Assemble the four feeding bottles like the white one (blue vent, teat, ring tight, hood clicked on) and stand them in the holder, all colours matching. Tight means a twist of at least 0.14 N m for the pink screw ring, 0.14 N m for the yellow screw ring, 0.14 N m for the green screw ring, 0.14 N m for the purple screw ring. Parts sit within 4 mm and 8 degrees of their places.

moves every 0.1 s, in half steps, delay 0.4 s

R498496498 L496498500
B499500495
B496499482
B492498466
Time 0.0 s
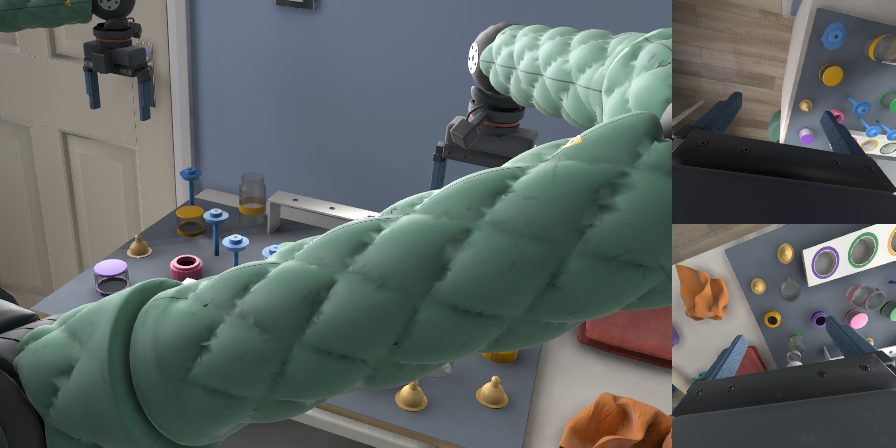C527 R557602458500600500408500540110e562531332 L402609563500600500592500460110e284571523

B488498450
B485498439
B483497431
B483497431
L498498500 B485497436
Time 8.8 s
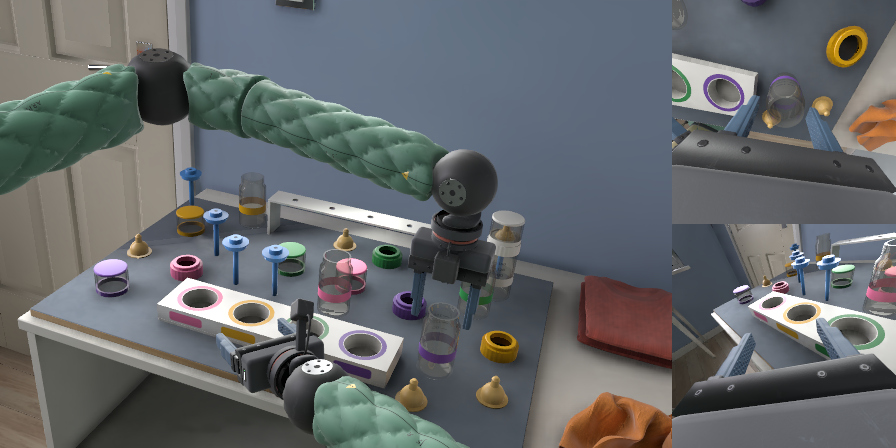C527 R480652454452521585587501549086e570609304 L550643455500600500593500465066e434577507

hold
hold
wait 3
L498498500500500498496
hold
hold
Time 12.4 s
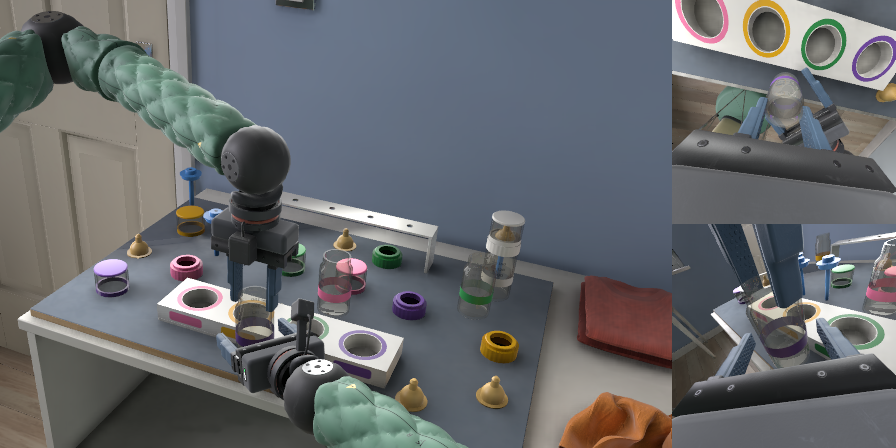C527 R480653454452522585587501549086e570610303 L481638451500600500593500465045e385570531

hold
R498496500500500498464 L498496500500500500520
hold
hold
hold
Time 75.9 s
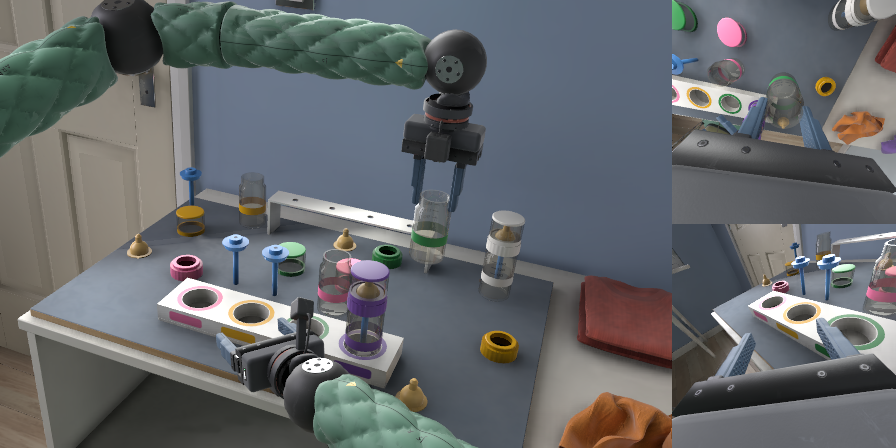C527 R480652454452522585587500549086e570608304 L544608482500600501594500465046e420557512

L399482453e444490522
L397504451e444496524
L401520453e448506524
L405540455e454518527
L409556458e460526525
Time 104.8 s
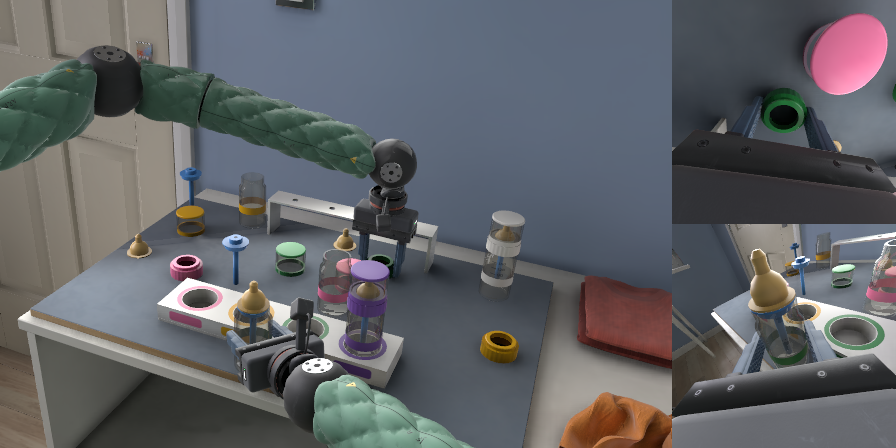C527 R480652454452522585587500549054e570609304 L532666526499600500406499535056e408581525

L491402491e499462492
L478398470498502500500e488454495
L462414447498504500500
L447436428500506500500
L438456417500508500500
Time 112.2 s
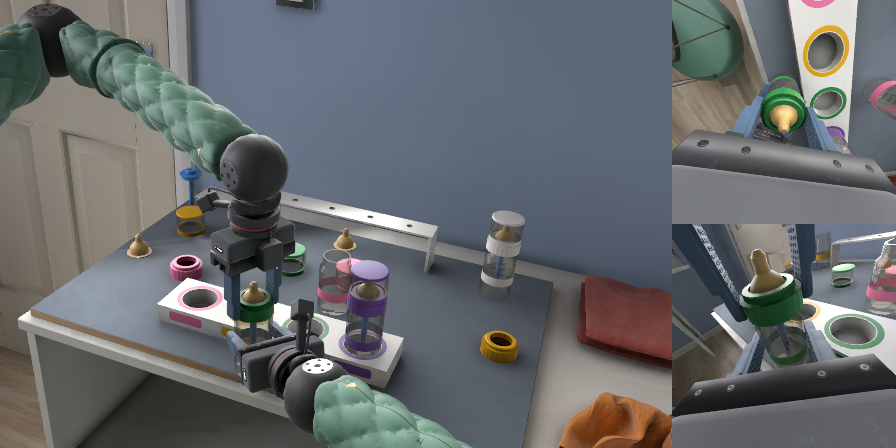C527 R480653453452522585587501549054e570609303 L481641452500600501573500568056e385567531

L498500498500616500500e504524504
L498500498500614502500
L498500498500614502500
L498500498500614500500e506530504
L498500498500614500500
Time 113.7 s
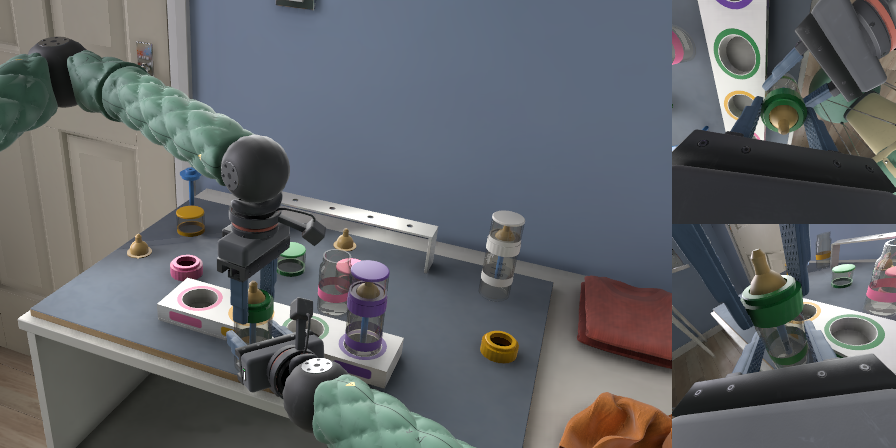C527 R480653454452522585587500549054e570608304 L481641451500600500453500412056e386581533

hold
hold
hold
L498498500500496500500
L498496500500476500500
L498496500500446500500
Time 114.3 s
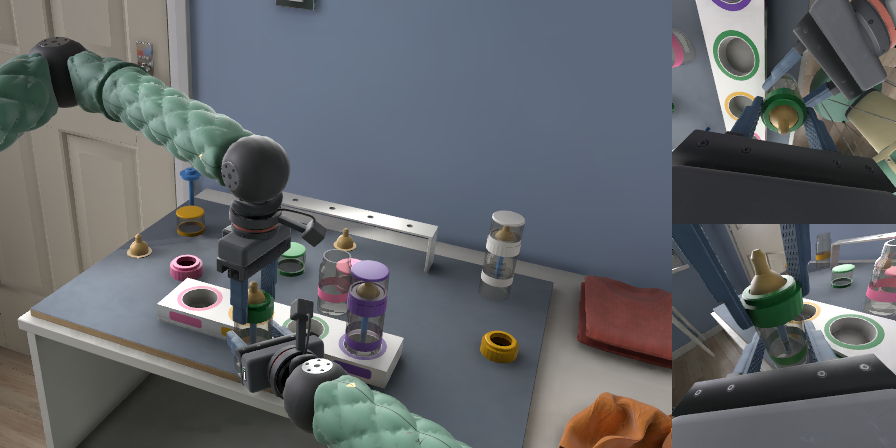C527 R480653453452522585587500549054e570609304 L481641451500600500452500412056e386581533

L496498502500418498500
L496498502500398498500e496488500
L496496500500388500500
L498496500500388500500
L498498500500386500500e502492498
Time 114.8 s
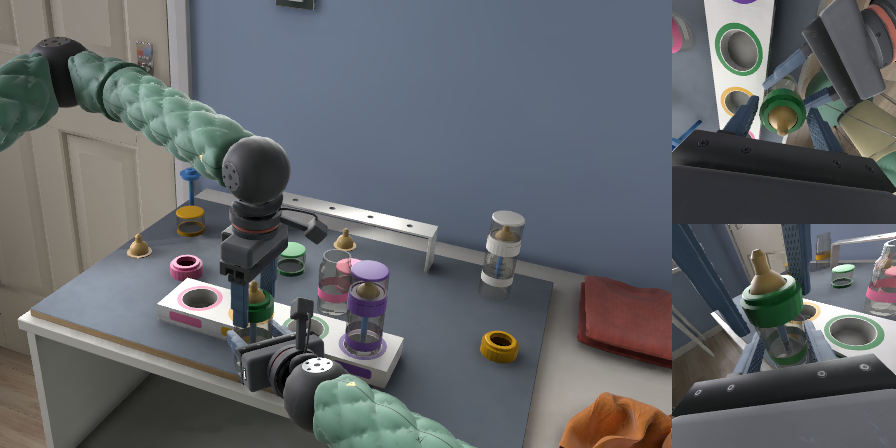C527 R480652454452522585587500549054e570608304 L481641451500600500468500405067e386581533

L498498502500388500500
L496496500500388500500e502484496
L496496500500388500500
L496496500500384500500e500482496
L498498500500388500500
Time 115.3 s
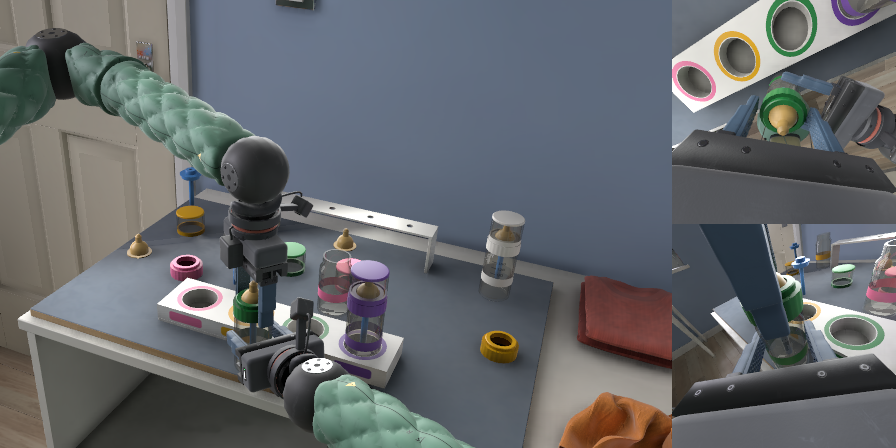C527 R480652454452522585587500549054e570609304 L481642451500600500561500421067e386577533

L498496500500388498500e502482494
L498496500500388498500
L496496500500386500500
L496498500500388500500e504484494
L498498500500386500500
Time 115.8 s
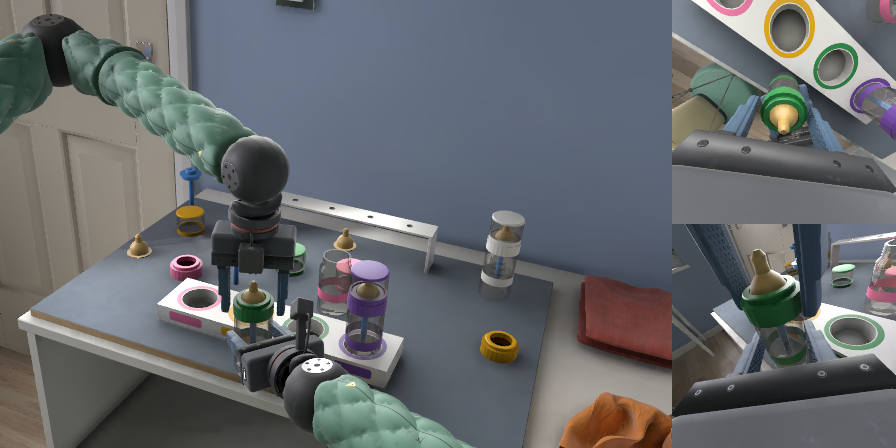C527 R480652454452522585587500549054e570609304 L481641451500600500599500510067e385571532

L498496500500386500500e505478492
L498498500500388500500
L498496500500386500500
L496498500500384500500e503478492
L496496500500388500500
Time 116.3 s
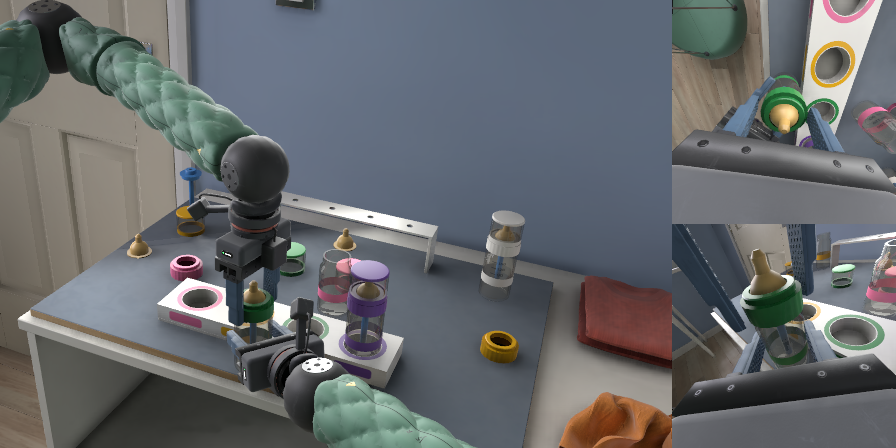C527 R480652454452522585587500549054e570608304 L481641451500600500552500585067e385565530

L498496500502386500500
L498498500502386500500e507476490
L498498500500388500500
L498496500500388500500e505474488
L498496500500386500500
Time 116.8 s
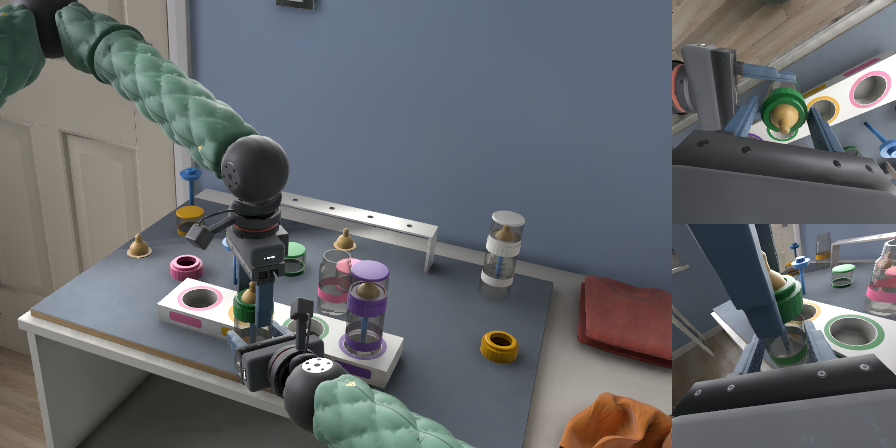C527 R480652454452522585587500549054e570609304 L481641451500600500446500584067e385558528

L498496500500400500500
L496498500500424500486
L496498500500454500500e506490494
hold
hold
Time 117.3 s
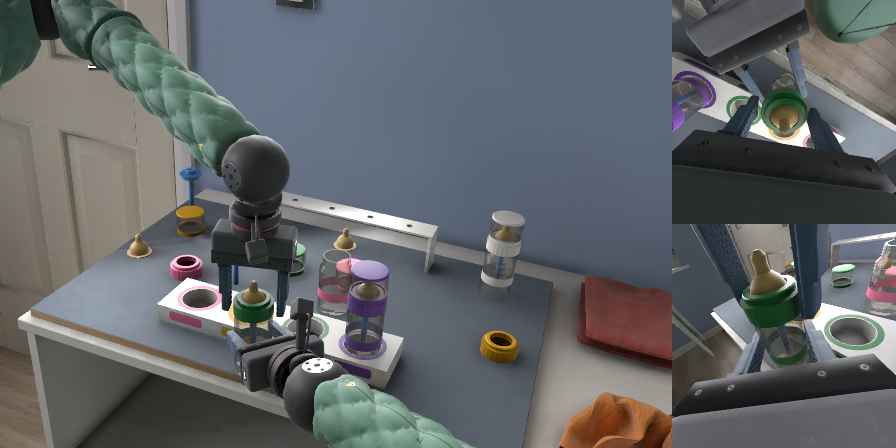C527 R480652454452522585587500549054e570609304 L481641451499600500400499509067e385550525

hold
L498496500500500500497
hold
hold
L498498500500504498500
L498498500500530498500
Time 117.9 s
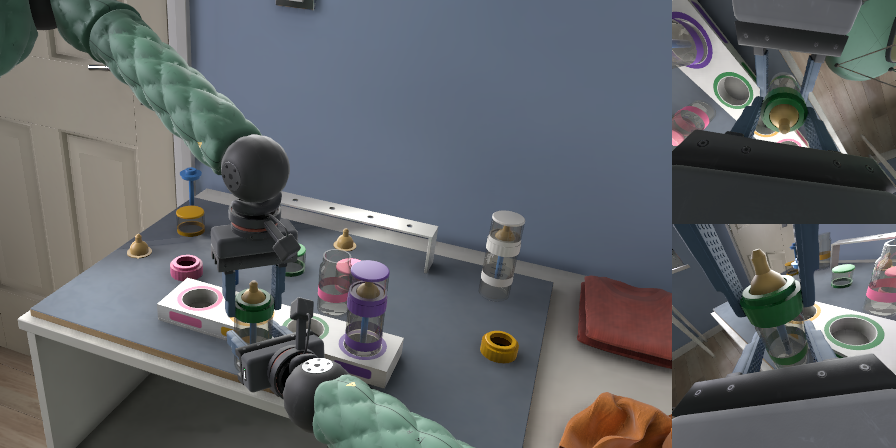C527 R480652454452522585587500549054e570609304 L481641451500600500408500461056e385547523

L498498500500558500500
L498498500500588500500
L498498500500608500500e503540516
L498498500500616498500
L496498500500618498500e503536512
L496498500500616500500
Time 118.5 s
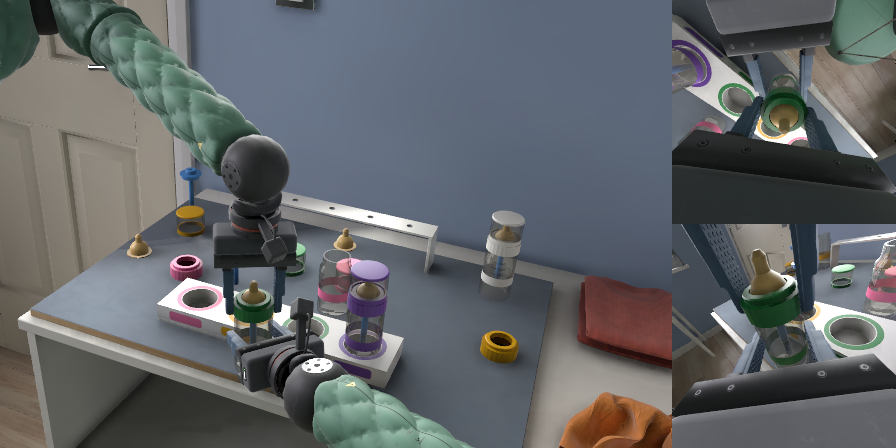C527 R480652454452522585587500549054e570609304 L481641451499600500401499488056e385549524

L498498500500614500500
L498500500498614500500e505540510
L498498500498612500500
L498498500500614500500e505532508
L498498500500614500500
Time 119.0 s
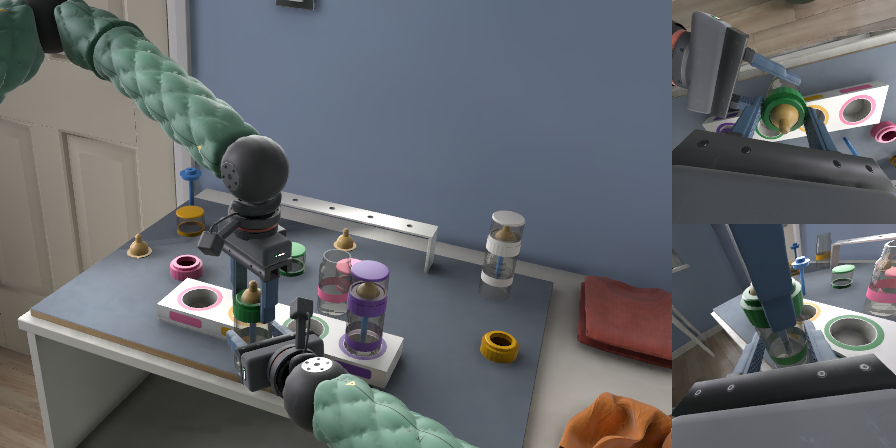C527 R480652454452522585587500549054e570608304 L481641451500600500432499573056e385557527

L498498500500612500500e503530508
L498498500498612500500
L496498500498612500500e501532508
L496498500498614500500
L498498500500612500500e504528506
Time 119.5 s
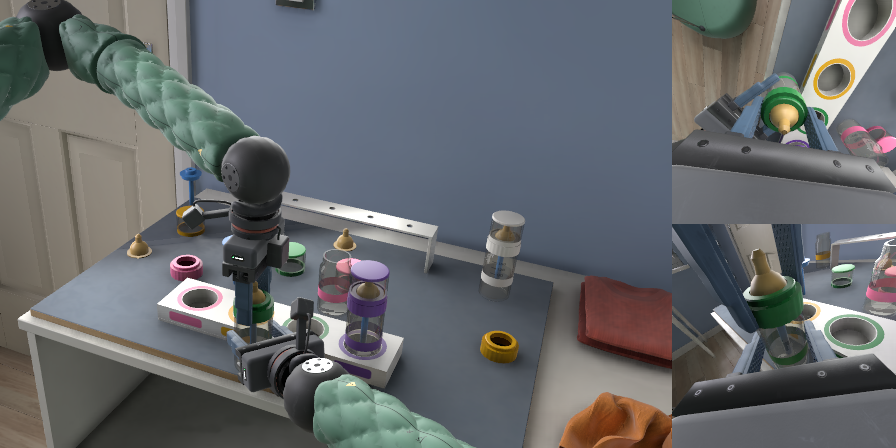C527 R480652454452522585587500549054e570608304 L481641452499600501537500593056e385564530

L498500500500612500500
L498498498500614500500e506528504
L498498500500612500500
L498498500500606500500e504522504
L496498500500584500500
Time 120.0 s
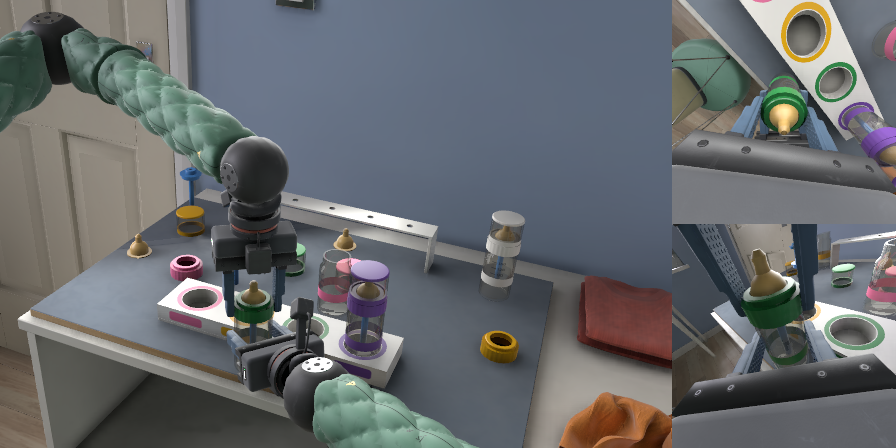C527 R480652454452522585587501549054e570608304 L481642452500600501598500518056e385571531

L496498500500558500500
hold
L498498500500508500500
hold
hold
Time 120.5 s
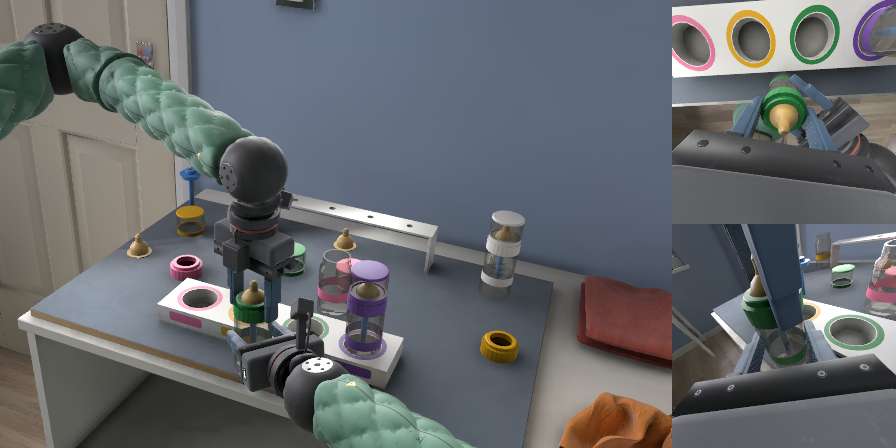C527 R480652454452522585587500549054e570609304 L481642452501600500577500436056e385575533

L498498500500498500490
hold
hold
L498498500500500500500
L498498500500512500500
L498498500500538500500
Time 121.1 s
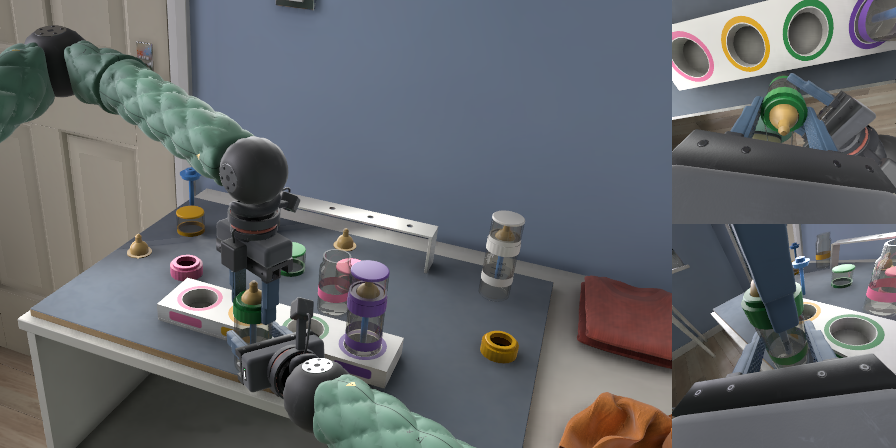C527 R480652454452522585587500549054e570608304 L481642452500600500572500431056e385576533

L498498500500568500500e502512502
L498498500500594500500
L498498498500608500500
L498498500500616500500e506526502
L496498500500614500500
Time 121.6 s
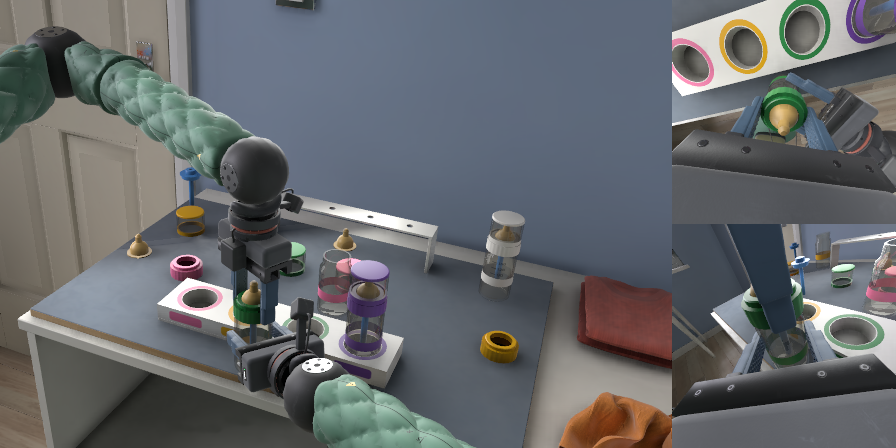C527 R480652454452522585587501549054e570608304 L481642452500600500568500427056e385577533

L496498500500596500500
L496498498498572500500e504516500
L498500498500542500500
hold
L496498498
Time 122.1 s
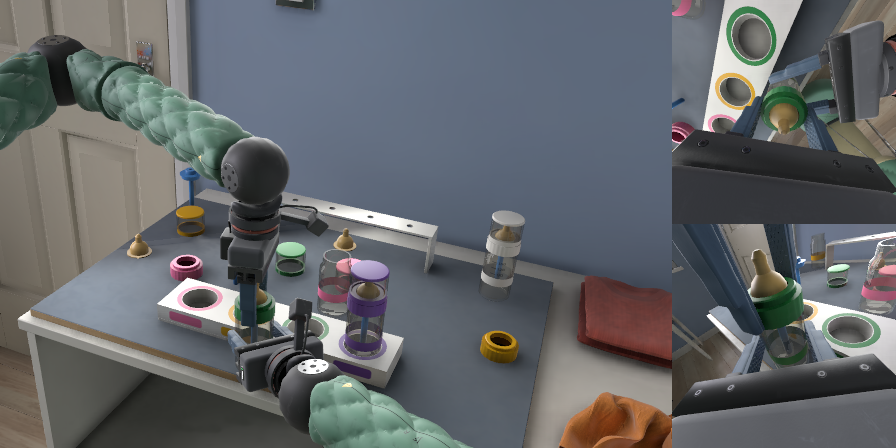C527 R480652454455522586589500546055e570608304 L481642452500600500489500401057e386581533

hold
hold
L498498498498506500516
L498498498
hold
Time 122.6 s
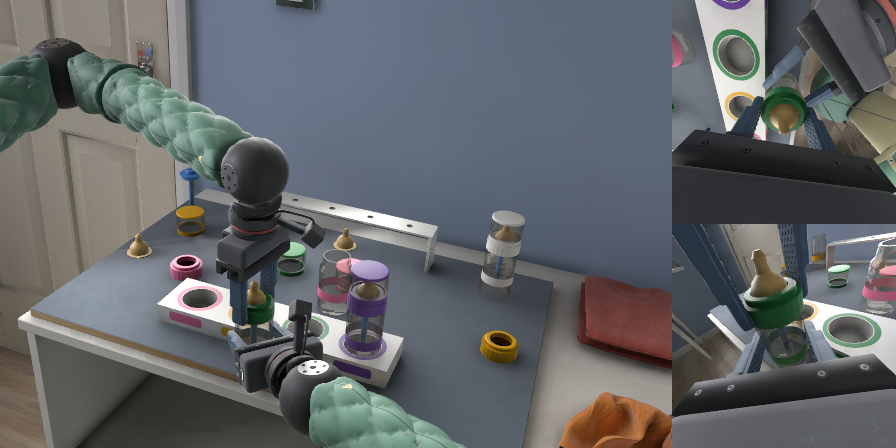C527 R480652453455522586589500547054e570609303 L481642452500600500452500413056e386582533

L496498500500506500500
hold
hold
L498494500
L498478500
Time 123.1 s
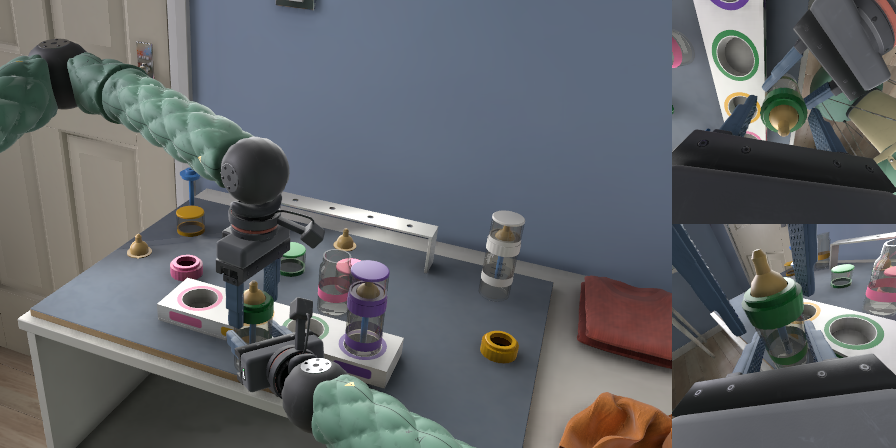C527 R480652453452522585587500549054e570608304 L481642451500600500451500413072e386582533

L498456502
L499430512500492500500
L502412528500480500503e480458499
L506422559500458498500
L508450585500440500500
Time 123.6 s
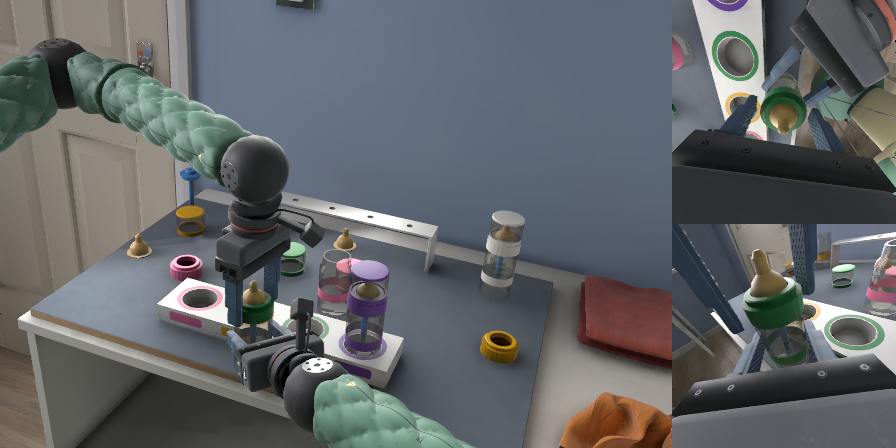C527 R480652454452522585587500549054e570608304 L481640451500600500449500414072e386581533

L511488601500430500500
L513512605500428500500e463510509
L513530605502428500500e467514510
L511534603502428500500e469518510
L509536599500430500500e477524508
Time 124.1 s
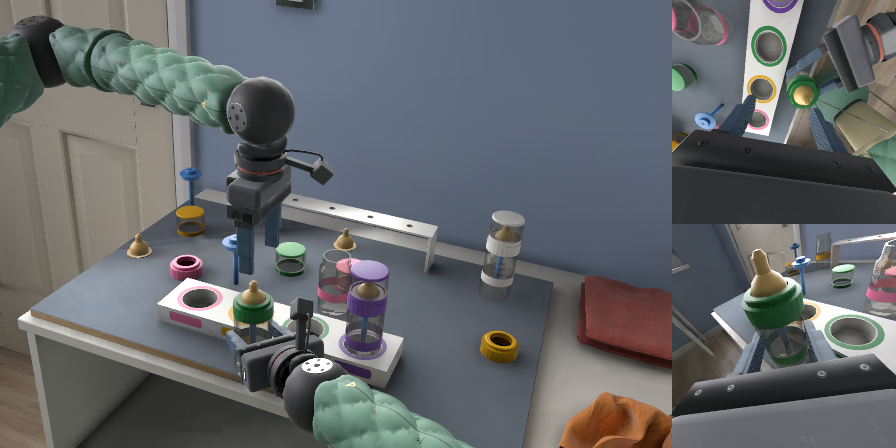C527 R480652453452522585587500549054e570609304 L482624462500600500474500403075e378573534

L511536601500430498500e481524507
L511536603502428498500
L511538601502428500500
L511534597500432500500
L512534591500436500500
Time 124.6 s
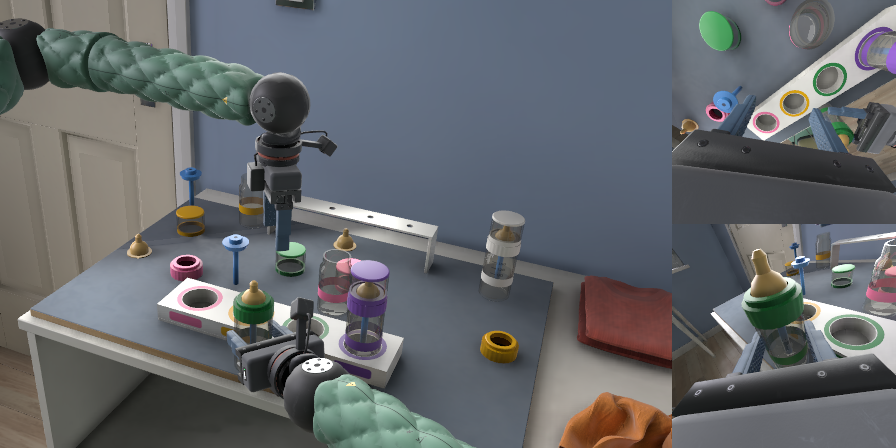C527 R480652454452522585587500549054e570609303 L486631489500600499538500407075e368576536

L509538577502446498500e506520502
L506544557502460498500e512518501
L502542530502478500500
L499536510500490500500
L500522500
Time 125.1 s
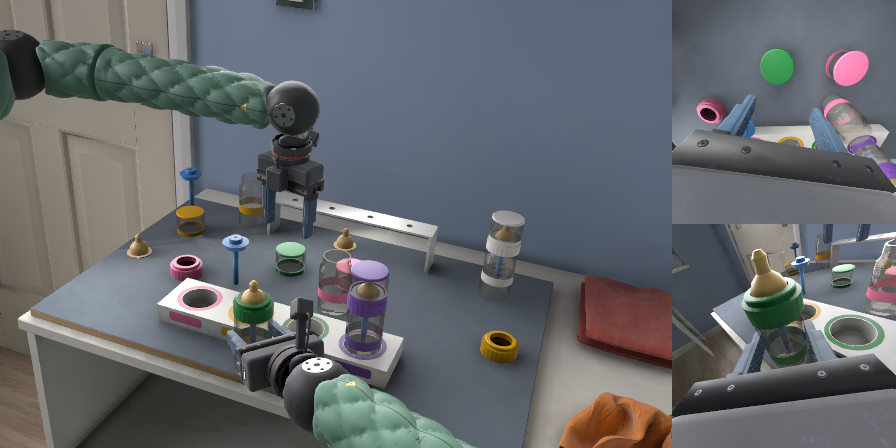C527 R480652454452522585587500549054e570609304 L489640513500600499582500443075e364581537

L498512498
hold
hold
hold
hold
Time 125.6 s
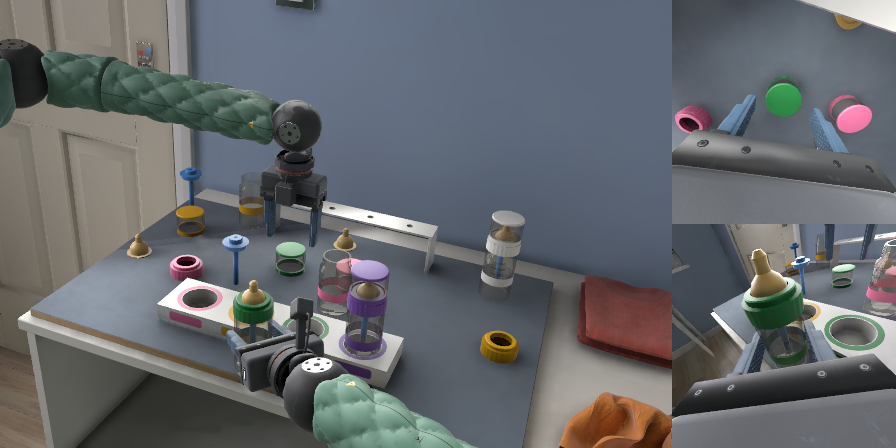C527 R480652454452522585587500549054e570608304 L490651524500600499594500466075e364585538

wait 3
L500516500
L498534500
R498498500 L498542500
L498536500
L498524500
L498512498
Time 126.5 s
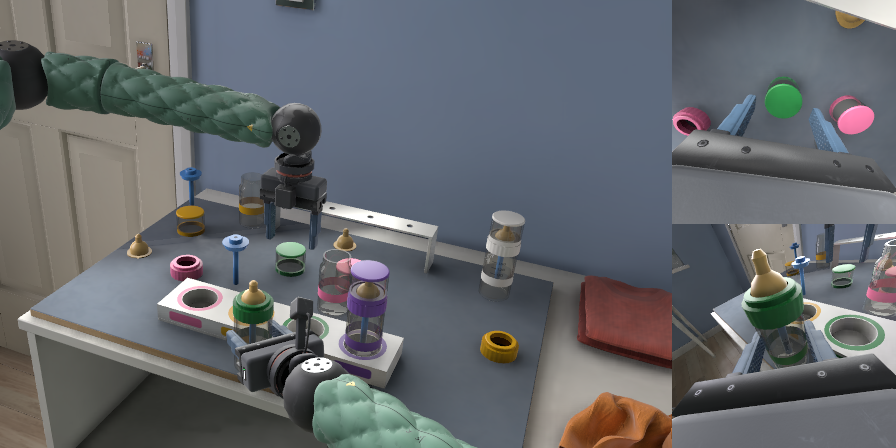C527 R480652454452522585587500549054e570609303 L490653523500600500594500465075e364586538

L498502498
hold
L498498500500500500474
hold
hold
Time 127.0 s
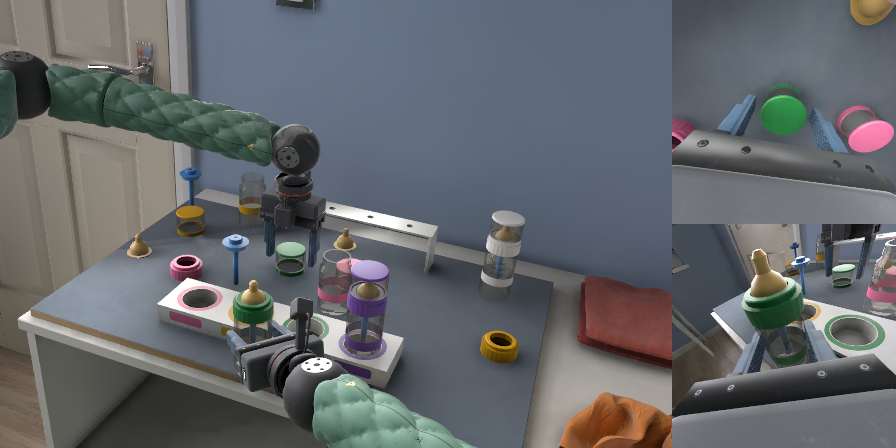C527 R480652454452522585587500549054e570609304 L490661524500600500594500465075e365590538

hold
hold
hold
hold
L498496500502500500496
hold
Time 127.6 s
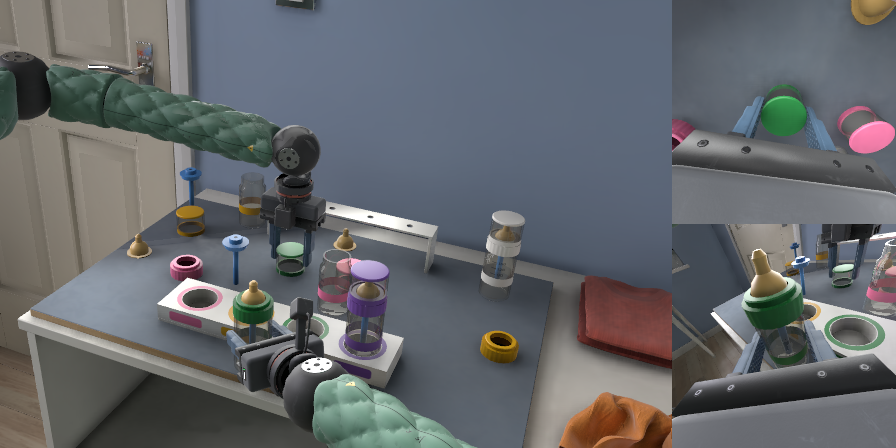C527 R480652454452522585587500549054e570609304 L490662524500600500594500465053e365590538

hold
L498498498
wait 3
L498478500
L496456496
L494432472e506470496
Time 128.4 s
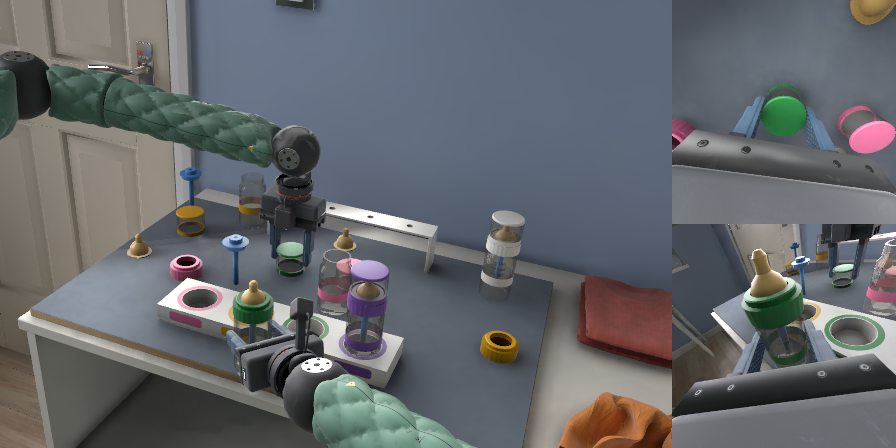C527 R480652454452522585587500549054e570609304 L490662523500600500594500465053e365590538

L492424443
L490424419
L486438409
L486440407498500500500
L485440405e523470492
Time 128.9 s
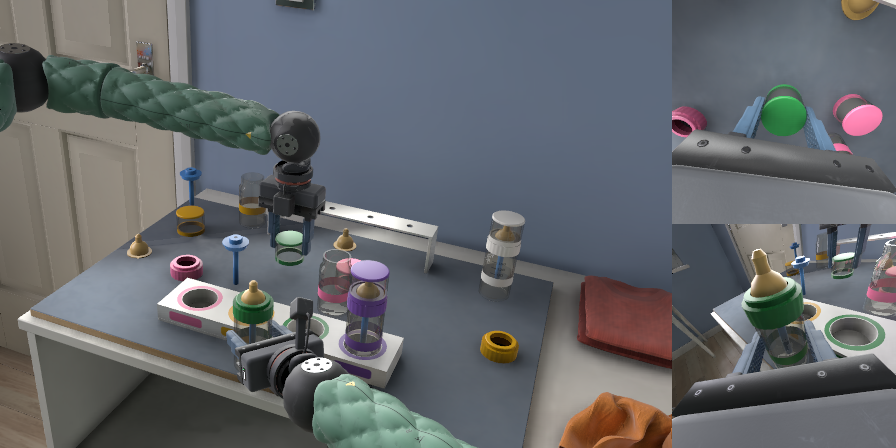C527 R480653454452522585587500549054e570609303 L489655522500600500594500465053e364586538

L484440407
L485440403
L487442405
L487442405
L484442407e535464484
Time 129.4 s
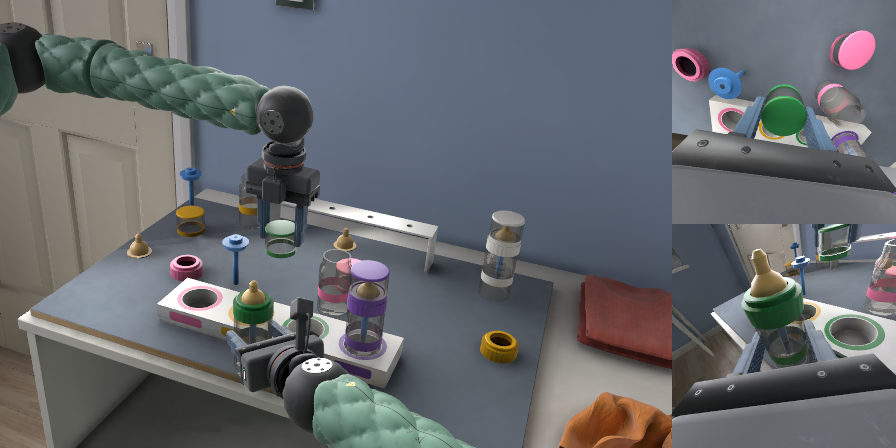C527 R480653454452522585587500549054e570609304 L486636496500600500594500465053e366577537

L485446405e537462483
L483456399e543466481
L485478401
L487518421
L490550447
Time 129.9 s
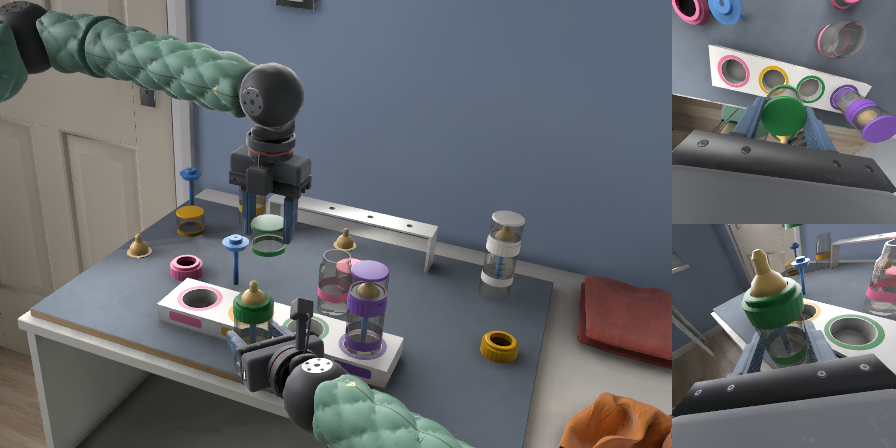C527 R480653454452522585587500549054e570609304 L483622472500600500594500465053e373568534

L492556475
L495544492
L496526498e508516503
L498512498
L498502500500500500504
